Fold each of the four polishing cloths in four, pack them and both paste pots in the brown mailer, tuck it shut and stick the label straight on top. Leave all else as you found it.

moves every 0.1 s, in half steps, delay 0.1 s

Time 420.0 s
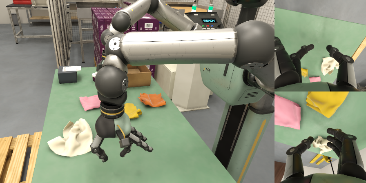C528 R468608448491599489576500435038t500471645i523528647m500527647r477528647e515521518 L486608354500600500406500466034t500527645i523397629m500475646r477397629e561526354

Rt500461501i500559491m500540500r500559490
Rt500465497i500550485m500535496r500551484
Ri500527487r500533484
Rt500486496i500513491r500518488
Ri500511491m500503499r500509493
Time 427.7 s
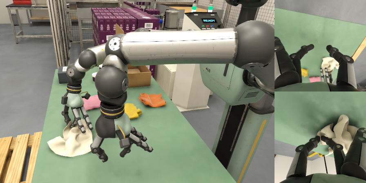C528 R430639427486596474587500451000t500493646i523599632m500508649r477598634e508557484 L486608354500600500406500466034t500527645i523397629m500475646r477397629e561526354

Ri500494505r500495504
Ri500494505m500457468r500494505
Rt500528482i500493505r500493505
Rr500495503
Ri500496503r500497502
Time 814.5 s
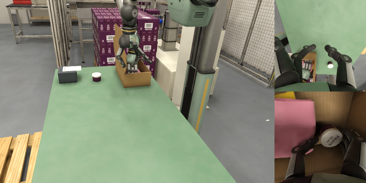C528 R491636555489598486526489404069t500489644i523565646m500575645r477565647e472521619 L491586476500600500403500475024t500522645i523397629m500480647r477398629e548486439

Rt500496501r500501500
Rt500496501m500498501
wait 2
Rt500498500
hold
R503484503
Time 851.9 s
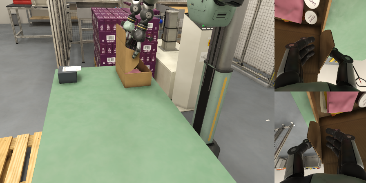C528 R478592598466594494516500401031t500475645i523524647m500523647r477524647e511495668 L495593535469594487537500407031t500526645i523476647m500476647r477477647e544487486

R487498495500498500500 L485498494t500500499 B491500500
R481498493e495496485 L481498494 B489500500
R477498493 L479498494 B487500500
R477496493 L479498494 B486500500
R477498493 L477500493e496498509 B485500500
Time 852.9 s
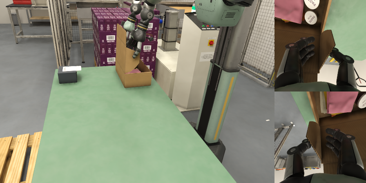C528 R478592598467594494517500401033t500473646i523524647m500523647r477524647e523495666 L495592535469594488536500407032t500527644i523476647m500476647r477477647e556488492

R477498493 L477498493 B486500500
R481498494 L479500494t500499500 B487500500
R483498495 L483500493 B489500500
R485498494 L485498494 B490500500
R487498495 L487498495 B492500500
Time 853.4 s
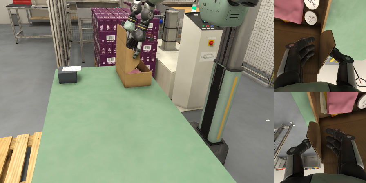C528 R479592598466594494517500401033t500473645i523524647m500523647r477524647e530496665 L495592535468594487537500407033t500527645i523476647m500476647r477477647e563490496

R491498496 L493498497 B494500500
L496498499 B497500500
R501498498 Lt500498499
hold
hold
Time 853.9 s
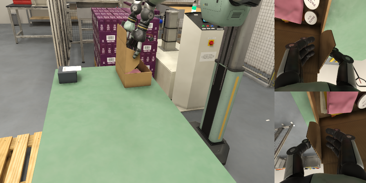C528 R478592598466594494517500401033t500473645i523524647m500523647r477524647e531496664 L495592535468594488536500407032t500527645i523476647m500476647r477477647e565490497

hold
hold
L504498500t500501500i500504500m500503500r500503500
L506498500i500505500m500505500r500505500
Rt500502500 Li500505500m500505500
L507498503499498502500i500505500m500505500r500505500
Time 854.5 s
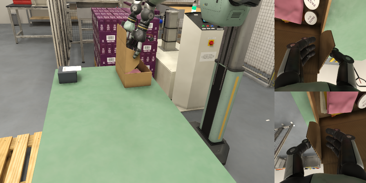C528 R478592598466594494517500401033t500473645i523524647m500523647r477524647e531496664 L496593535468594488536500407030t500527645i523480647m500480647r477480647e565490497

L507498503i500505500m500505500r500505500
L507498503i500505500m500505500r500505500
L508498501499500502500i500505500m500505500r500505500
Rt500501500 L508498501501498503500i500505500m500505500r500505500
L508498501i500506500m500505500r500505500
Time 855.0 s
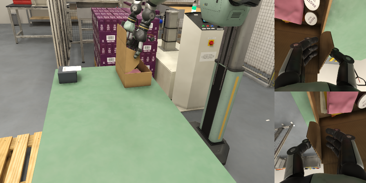C528 R478592598466594494517500401032t500474645i523524647m500523647r477524647e531496665 L497593536467593487537500407024t500528645i523487647m500486647r477486647e565490497

L508498501499498502500i500506500m500505500r500505500
L507498503i500506500m500505500r500505500
L506498502i500505500m500506500r500505500
Lt500499500i500501500m500501500r500501500
Lt500495499i500501499m500501499r500501499
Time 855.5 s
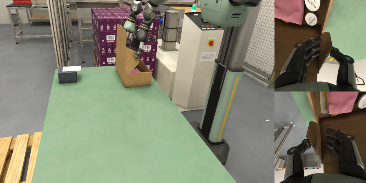C528 R478592598466594494517500401032t500474645i523524647m500523647r477524647e531496664 L498593537466593486539500408016t500528645i523495647m500494647r477493647e565490497

Lt500491498i500503498m500502498r500502498
L504498500t500489497i500504498m500503498r500504498
Li500503498
Ri500498500m500498500r500498500 Lt500492498i500504499m500504499r500504499
R504502500499500504500i500495500m500495500r500495500
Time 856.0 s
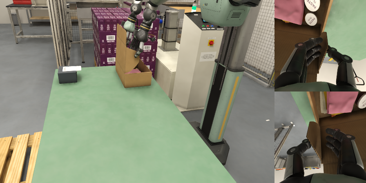C528 R478592598466594494517500401032t500474645i523524647m500523647r477524647e531496664 L498593537466593486539500408006t500520643i523498645m500496645r477496645e565490497

R509506499499500508500i500495500m500495500r500494500 Lt500498500i500501500m500502500r500501500
R513512501499500513500i500495500m500494500r500494500 Li500501500r500503500
R514516501498500516500i500495500m500494500r500494500 Lt500498500m500501501
R516520502496500520500i500495500m500494500r500494500 Lt500497499i500501500m500501500
R517520500496500520500i500495500m500494500r500494500 Lt500496499i500502500m500502500r500503499
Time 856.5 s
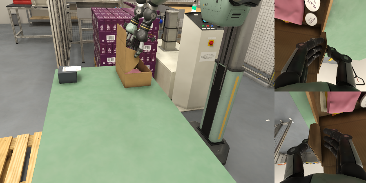C528 R480595599456590492517500401025t500474645i523517647m500516647r477516647e532498667 L498592537466593486538500408002t500519643i523500645m500499645r477497646e565490497

R513516499496502516500i500495500m500494500r500494500 Lt500495499r500504499
R509510499498502510500i500495500m500494500r500494500 L503500499t500494498i500502499m500502499r500504498
R507504499500500506500i500495500m500494500r500494500 Lt500494498i500502499m500502499r500505498
Ri500495500m500494500r500494500 Lt500493498i500502500m500503499r500506498
R503500499i500495500 Li500502500
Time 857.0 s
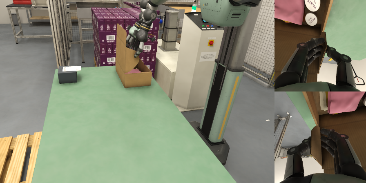C528 R482599599447584491516500401016t500474645i523510647m500507647r477507647e532502669 L498593537466593486538500408000t500518643i523502644m500500645r477498646e565490497

Rt500502499i500499499m500499499r500499499
R503498499t500505499i500499499m500498499r500498499 Li500502499m500503499r500507497
Rt500509497i500498498m500497498r500497498
Rt500511497i500496498m500496498r500496498
hold
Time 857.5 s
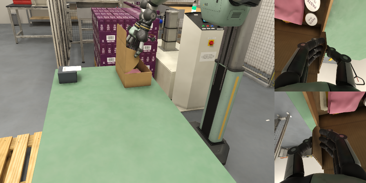C528 R482599599447584491516500401008t500478644i523506645m500503646r477503646e532502670 L498592537466593486538500408000t500518644i523503645m500500645r477498646e565490497

Rt500507498i500497499m500497499r500497499
Rt500504499i500498500
Rr500496499
R501496496t500504499m500498500r500495499
Rt500505499i500499500
R501498498t500506498i500498500m500497499r500495498
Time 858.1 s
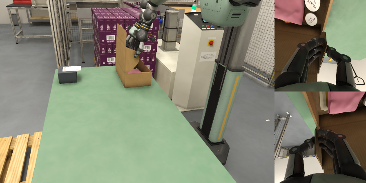C528 R482599598447584491517500401001t500482643i523502645m500500645r477501646e532502669 L498592537466593486538500408000t500518644i523503645m500500645r477498646e565490497

hold
Rt500507498i500498500m500497499r500494498
R503498499
R503498497500498500500 L501500503500502500500
R504498495499498502500i500499500m500496499r500493497 L502500505499502502500
R507500492499502504500t500507498 L505502509500498504500
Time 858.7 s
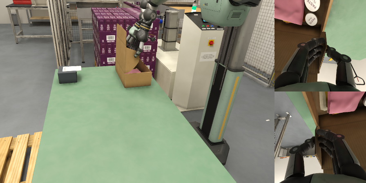C528 R482599598447584490517500402000t500483644i523500645m500500645r477501646e532502669 L498592537466593486538500407000t500518644i523503645m500500645r477499646e565490497

R512504492497504507500i500499500 L509504510499496508500
R517508496495504513500 L513508510497496512500
R519512501495504517500t500508497i500498499m500495498r500495498 L520510510496498516500
R521514502494502521500e498518506 L524512510497500518500
R520516504493500523500 L525514508496500520500
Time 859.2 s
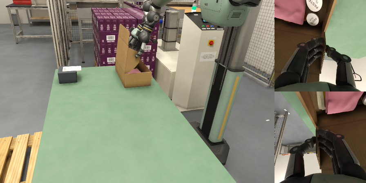C528 R485601597439579489515498401000t500483644i523500645m500499646r477499646e532505670 L500594539459590484540502408000t500518644i523502645m500501645r477500645e564491497

R519518506493500523500 L526516506494500519500t500492498i500505499m500502500r500503499
R519518506493500523500 L525516508494500519500
R519520506494500521500e504526510 L523518507494500519500
R520522504494500521500e500524504 L523520507494500519500t500491496i500505497m500503499r500504498
R520522504493500523500e494510478 L523520507494500521500e488520530
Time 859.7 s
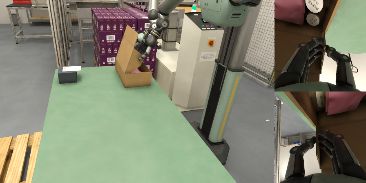C528 R489606598423562484516495401000t500483644i523500645m500499646r477499646e533512673 L506599541442579479539505408000t500518644i523502646m500501646r477501645e562496500

R516520502494500519500e488502461 L517518505494500519500
R513516501496500516500e488510461 L514514503497500514500
R512516498496498511500e495534481 L512510503498500510500
R510516496496498509500e509564504 L510510502496500509500
R509514504497500512500e517586507 L510510502496500511500
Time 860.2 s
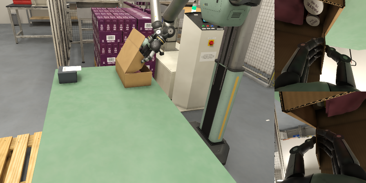C528 R491610598415550482517493402000t500483644i523500645m500499646r477499646e532515667 L510603542432570477538507408000t500518644i523501646m500501646r477501645e560500505

R510518508496500516500e518594492 L511512504495500513500
R510522506495500517500e517592473 L514516503497500514500
R509520504495500517500e516576465 L513514501497500514500
R511518500496500516500i500499500m500494497e516564470 L513512501497500514500t500491497i500507497r500503499
R509514499497500512500e513544479 L510508502
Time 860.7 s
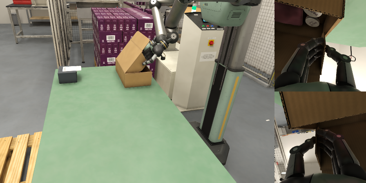C528 R493613600409538481517491402000t500483644i523499645m500499646r477500646e536536665 L512607543425561474538508408000t500518644i523501646m500501646r477501645e559508512

L506502502499500504500
hold
hold
Lt500491497i500505497m500502499r500503499
Rt500507498 L503496499t500496499i500502499m500501500r500501500
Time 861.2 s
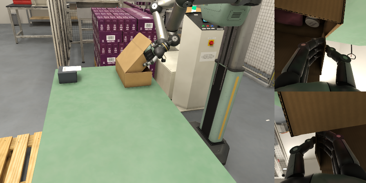C528 R493615600408533480518491402000t500483644i523500645m500499646r477500646e538542662 L513609543422557474537508408000t500518644i523502646m500501646r477501645e558512514

Lt500501500i500499500m500499500r500499500
Ri500501500
L503498499i500499500m500499500
Rt500507498i500499500 Lt500500499i500499500m500498500r500499500
Rt500506498 Lt500501500i500498500m500497500r500497500
Lt500506500i500493500m500493500r500493500
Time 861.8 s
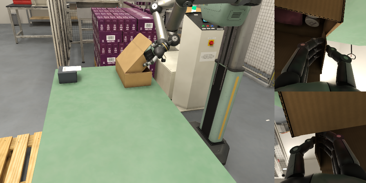C528 R493615600408533480518491402000t500482644i523500645m500499646r477500646e538542662 L513609543422557474537508408003t500521644i523501646m500500646r477500645e558511514

Lt500511500i500485501m500486501r500485501
Lt500515500i500485500m500484500r500480501
Lt500518499i500483500m500483500r500480501
Lt500514500i500482501m500482501r500482501
Lt500511500i500481500m500482500r500485500
